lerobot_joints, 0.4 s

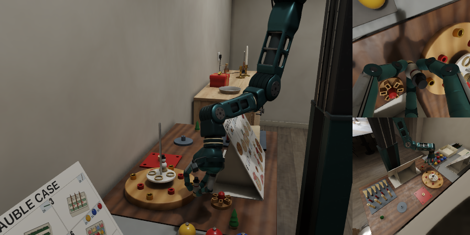R joints -46 13 73 22 -69 96, 379 304 97, 33 -10 -94, 47 -85 26, 19, tips 0 -16 152, 16 9 152, -16 9 152. Torso joints 835. Base. Camera 341 1203 612, 11 -95 -29, -99 -11 -1
{"j1.pos": -46.2, "j2.pos": 13.1, "j3.pos": 73.1, "j4.pos": 22.4, "j5.pos": -68.8, "j6.pos": 96.0, "grip.pos": 13, "thumb_x.pos": 0.0, "thumb_y.pos": -15.6, "thumb_z.pos": 151.8, "index_x.pos": 16.1, "index_y.pos": 9.3, "index_z.pos": 151.9, "middle_x.pos": -16.0, "middle_y.pos": 9.2, "middle_z.pos": 151.8, "t1.pos": 834.6, "forward.pos": 0.0, "left.pos": 0.0, "turn_left.pos": 0.0}

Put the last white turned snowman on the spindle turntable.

{"j1.pos": -36.9, "j2.pos": 20.8, "j3.pos": 63.3, "j4.pos": 17.7, "j5.pos": -59.5, "j6.pos": 116.0, "grip.pos": 3, "thumb_x.pos": 0.0, "thumb_y.pos": -6.3, "thumb_z.pos": 147.1, "index_x.pos": 3.7, "index_y.pos": 2.4, "index_z.pos": 145.1, "middle_x.pos": -3.5, "middle_y.pos": 2.3, "middle_z.pos": 144.9, "t1.pos": 834.6, "forward.pos": 0.0, "left.pos": 0.0, "turn_left.pos": 0.0}
